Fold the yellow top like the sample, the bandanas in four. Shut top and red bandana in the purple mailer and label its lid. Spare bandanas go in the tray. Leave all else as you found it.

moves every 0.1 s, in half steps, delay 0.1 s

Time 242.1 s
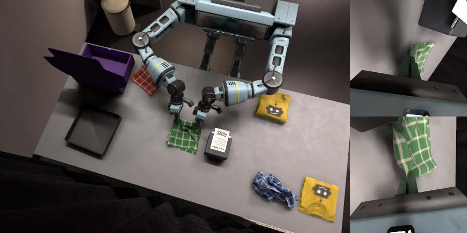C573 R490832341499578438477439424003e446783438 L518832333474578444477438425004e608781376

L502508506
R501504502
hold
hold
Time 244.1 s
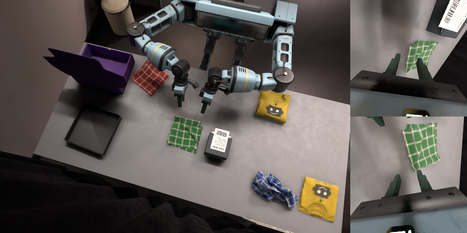C573 R497814364498586449474451417043e441772444 L529814354480586454474450417044e615770375

R497476524506504507504 L552476505505498494503
R496476522506504507500 L560478499505498494500e549482498
R496480522507504504500 L565478495505498496500e556482498
R494482521507504504500e501490502 L569482492505498494500e559488501
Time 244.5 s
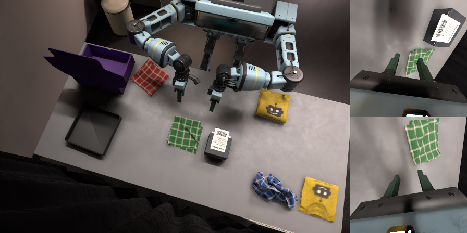C573 R496809369493588454474453415047e441768445 L541809355484589456474454415047e624767375

R493486517507502504500e501484504 L569486488505498494503e561494501
R491490513506502505500 L565490487e556496504
R490492509506502505503 L558492485503498497500
R492498509 L545496489
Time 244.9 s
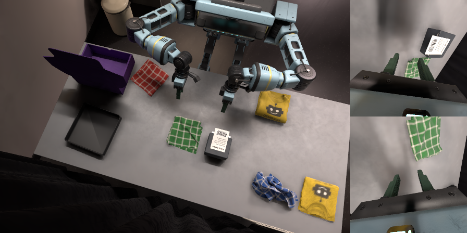C573 R494806373490590458474457414048e441764445 L555806353486590459474457414050e637765375

R495498504503502503500 L531498491501498498500
L515500495
hold
hold
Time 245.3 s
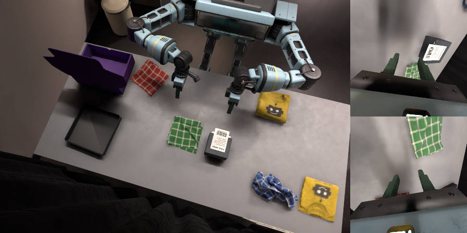C573 R493806374488591460474458413050e442764445 L561806351488591460474458413050e643765376

hold
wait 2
B501502500
B502505500
L501500498 B503508500
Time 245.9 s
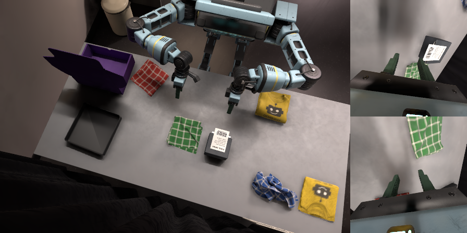C573 R494806373488591460474458413050e442764445 L561805351488591459474458413050e643765376

B504511500
B506514500
B507517500
B508520500
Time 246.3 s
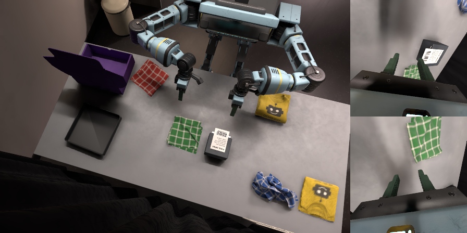C573 R498806370488591460474458413050e446764442 L565805347488591459474458413050e647765373

B509523500
B509526500
B510528500
B511530500
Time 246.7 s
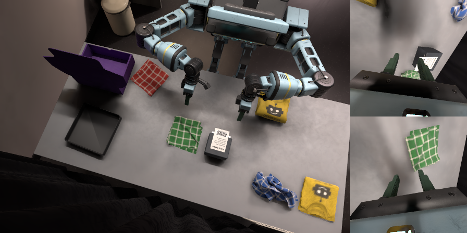C573 R507806363488591460474458413050e454764436 L574805340488591460474458413050e655765366

R500500500 B513532500
B513534500
B514536500
B514537500
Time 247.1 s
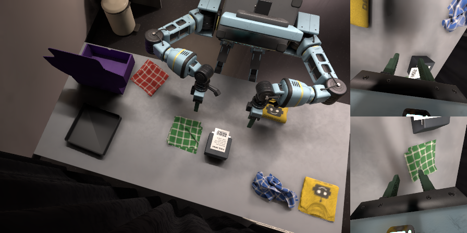C573 R519806354488591460474458413050e466764427 L586806331488591460474458413050e667765357

B514538500
B515539500
B515540500
B515540500
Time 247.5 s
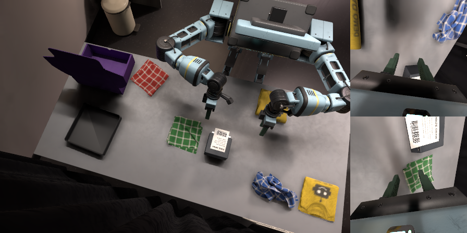C573 R533806343488591460474458413050e480764416 L600805320488591459474458413050e681765347

B515539500
B515539499
B515538499
B514538500
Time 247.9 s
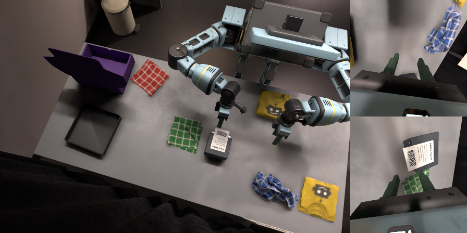C573 R548806332488591460474458413050e494764405 L615805309488591460474458413050e696765336

B514537501
B513535500
B513533500
B512532500
